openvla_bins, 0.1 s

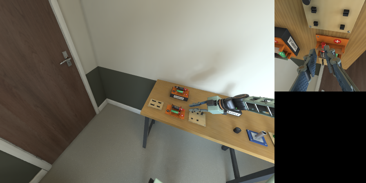R 404 119 787, -50 23 83, -24 89 -39, 22. Base. Camera 699, 0 -74 -67

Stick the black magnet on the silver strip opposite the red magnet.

131 128 127 125 135 116 41 128 128 128
